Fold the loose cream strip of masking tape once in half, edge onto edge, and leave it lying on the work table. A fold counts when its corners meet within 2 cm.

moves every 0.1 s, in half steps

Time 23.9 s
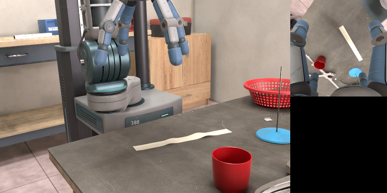C515 R500517393500600500584500554161t500407658i593500658m500593658r407500658e468462457

Rt500501500i499500500m500499500r501500500
R498504501500508500500t500512500i488500500m500488500r512500500
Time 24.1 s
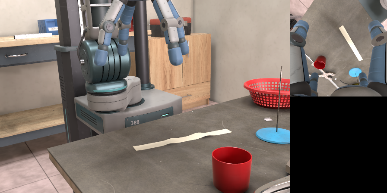C515 R500517393500600500584500554161t500408658i592500658m500592658r408500658e468462457

R494510500500520500500
R491516502500532500500t500511499i489500499m500489499r511500499
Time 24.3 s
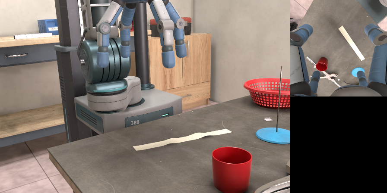C515 R499518393500600500589500546146t500418658i583500658m500583658r417500658e468462458

R487520502499542502500t500510499i490500499m500490499r510500499e487500502
R484526504499550502500t500511500i489500500m500489500r511500500e484500504
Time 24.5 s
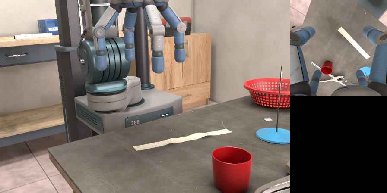C515 R497520394499600500595501530135t500424657i578500657m500578657r422500657e467462458

R480530503497554503500t500513500i488500500m500488500r512500500e491502508
R480532503497556503500t500513500i488500500m500488500r512500500
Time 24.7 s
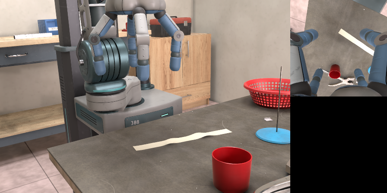C515 R495524394498600499599502510120t500432657i571500658m500571658r429500658e466462459

R480532505497556503500t500512500i488500500m500488500r512500500
R480534505496558505500t500512500i488500500m500488500r512500500
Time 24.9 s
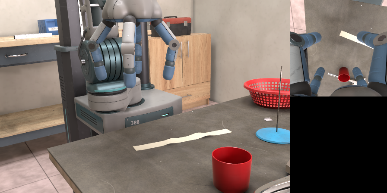C515 R493527394497600499599503488106t500439657i564500658m500564658r436500658e466463460

R480534503496558507500t500512500i488500500m500488500r512500500
R482536503494558507500t500512500i488500500m500488500r512500500
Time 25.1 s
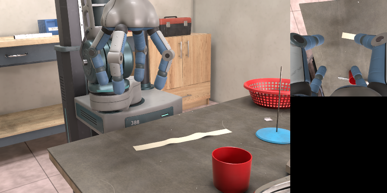C515 R491531394494600498594505467091t500447657i557500658m500557658r443500658e467463461

R482538503491556508500t500512500i488500500m500488500r512500500
R484538504491556508500t500512500i488500500m500488500r512500500
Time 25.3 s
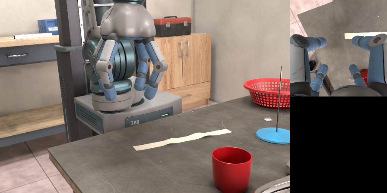C515 R489535395490599496585506448077t500454657i550500658m500550658r450500658e468463462

R487540502491556508500t500512500i488500500m500488500r512500500
R489544503489556509500t500512500i488500500m500488500r512500500
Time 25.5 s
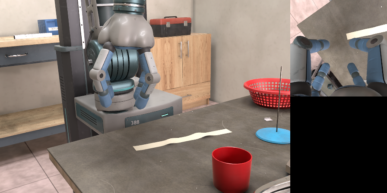C515 R487539395487599496572507431063t500462657i543500658m500543658r457500658e469463463

R491546502486554511500t500512500i487500500m500487500r513500500
R493542502487550509500t500512500i487500500m500487500r513500500
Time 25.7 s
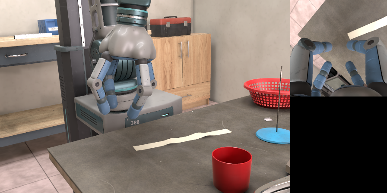C515 R486544395482598494557505418048t500469658i536500658m500536658r464500658e471463462

R496538501488544507500t500505500i487500500m500487500r513500500
R498532501488534507500t500505500i494500500m500494500r506500500
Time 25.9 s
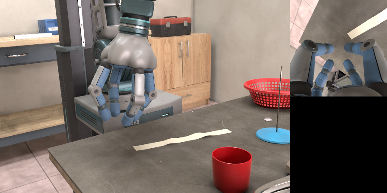C515 R486548395478597493544503410036t500473658i528500658m500528658r472500658e474463462

R502526501490526505500i495500500m500495500r505500500
R500516500493516502500t500507498i492500497m500492497r508500497
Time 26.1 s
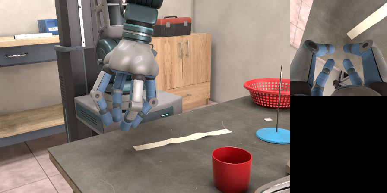C515 R486551395476597491536500407032t500475658i526500658m500526658r474500658e475463461

Rt500501499i498500499m500498499r502500499
R499500502500502500500t500499500i499500500m500499500r501500500
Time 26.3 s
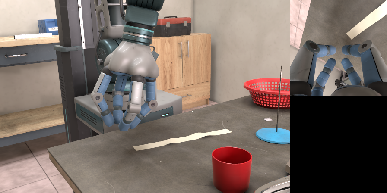C515 R486551395476597491534500406027t500477656i523500656m500523656r477500656e476463461

hold
Ri501500501m500501501r499500501
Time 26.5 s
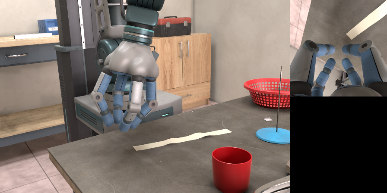C515 R486551395476597491534500406030t500476657i524500657m500524657r476500657e476463461

R502508501499498502500
R503522503499498504500
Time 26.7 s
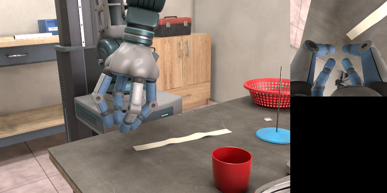C515 R486552396475596491534500406030t500476657i525500657m500525657r475500657e476463461

R503532505498500506500
R504534507498500508500
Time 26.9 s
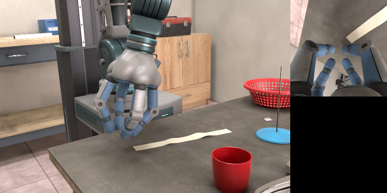C515 R486556396472596490534500406030t500476657i525500657m500525657r475500657e477462460

R503532505498500508500
R503526503496500507500
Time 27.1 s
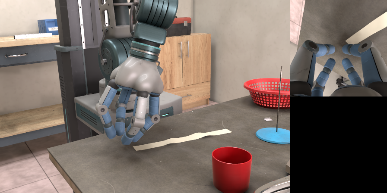C515 R486559397470595489534500406030t500476657i525500657m500525657r475500657e479462458

R501520498496500505500
R499516496
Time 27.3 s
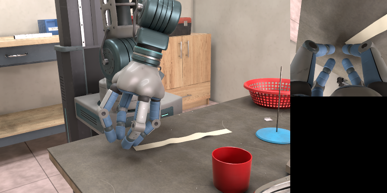C515 R486561396468594488534500406030t500476657i525500657m500525657r475500657e481462457

R497514495
R495512494
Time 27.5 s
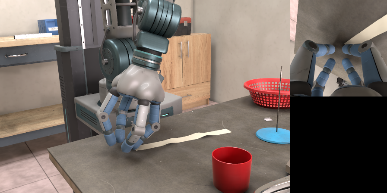C515 R486563396468594488534500406030t500476657i524500657m500525657r475500657e482462456

R495508494
R493504496
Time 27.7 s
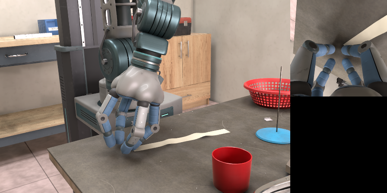C515 R486563395468594488534500406030t500476657i522500656m500525657r475500657e482462455

R492502498
Ri504500502
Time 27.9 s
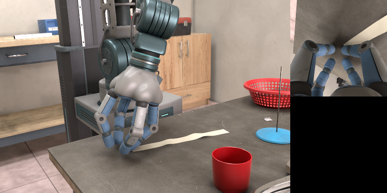C515 R485563395468594488534500406030t500476657i522500656m500525657r475500657e481462455

hold
Ri505500502
hold
R498494499502500499500i506500502
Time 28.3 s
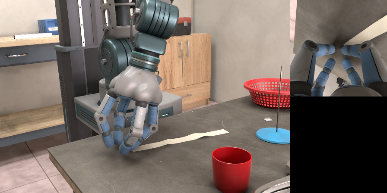C515 R485563395468594488534500406030t500476657i523500657m500525657r475500657e481462455

R498480499504500493500i506500503
R502462501506500485500
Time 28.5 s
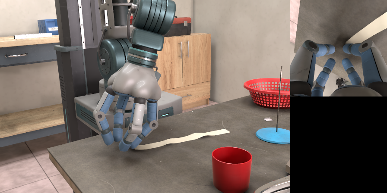C515 R485560395472595490534500406030t500476657i527500659m500525657r475500657e480462456

R507448504508500479500i499500500
R524438509509500476500i497500499
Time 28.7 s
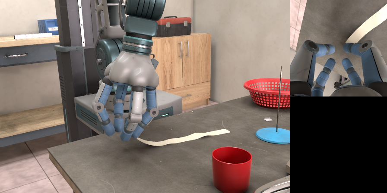C515 R487554396480598493534500406030t500475657i527500659m500525657r475500657e477462460

R544432515510500472500
R562436522510500474500i498500499
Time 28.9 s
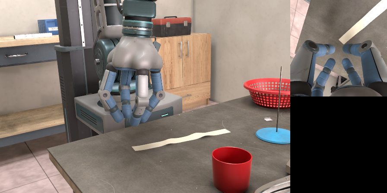C515 R492547398490599496534500406030t500475657i525500658m500525657r475500657e474463464

R577448529509500478500
R589466532507500483500
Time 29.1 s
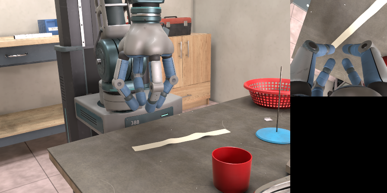C515 R501542401497600499534500406030t500475657i525500658m500525657r475500657e475464467

R594482534
R596498534e521498494
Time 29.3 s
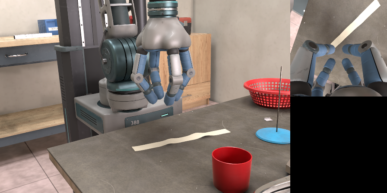C515 R511541404499600499534500406030t500475657i525500658m500525657r475500657e477464467

R598514537501500496500e524496488
R587528531e529494486
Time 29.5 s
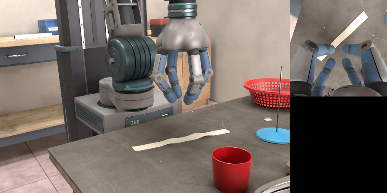C515 R521543408500600500534500406030t500475657i525500658m500525657r475500657e479464466

R573538528e532494484
R556540521e530496484
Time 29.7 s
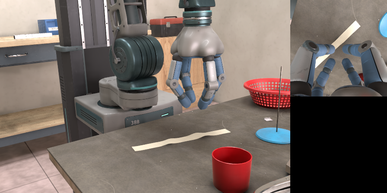C515 R528547411500600500534500406030t500475657i525500658m500525657r475500657e483463464

R541536516
R524524509
